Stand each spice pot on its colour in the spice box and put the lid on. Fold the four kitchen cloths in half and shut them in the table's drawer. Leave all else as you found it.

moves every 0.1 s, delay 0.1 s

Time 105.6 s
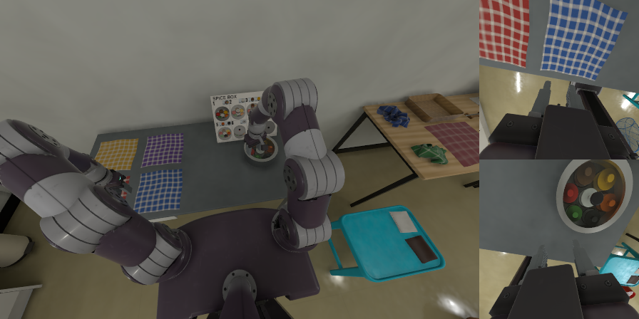C558 R521669368500600500585500552050e530558321 L376669314500600500599500517033e406556286 E490558

B457550499
B455552499
B453554499
B452555499
B450557499
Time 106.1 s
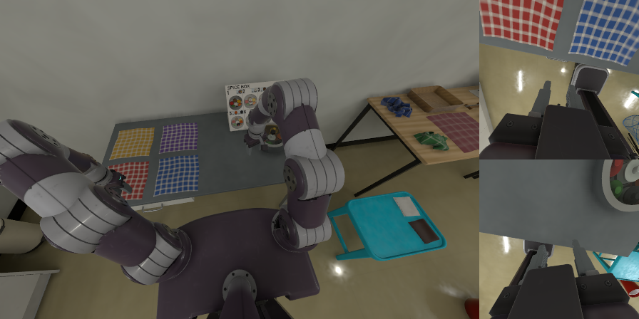C558 R521669368500600500585500552050e529558321 L376669314500600500599500517033e406556286 E490558

B450557499
B450556499
B450556500
B451555500
B453554499
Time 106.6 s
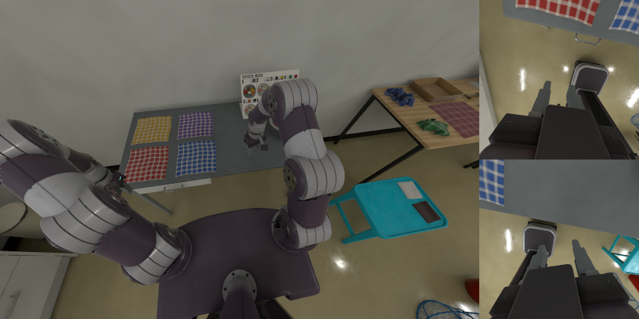C558 R521669368500600500585500552050e529558321 L376669314500600500599500517033e406556286 E490558

B455552499
B456550499
B459547499
B462544499
B465540500
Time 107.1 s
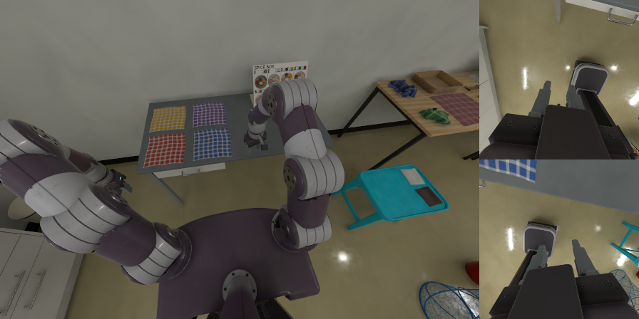C558 R521669368500600500585500552050e530558323 L376669314500600500599500517033e407556287 E490558

B468536500
B472532499
B476528499
B480523500
B484518500
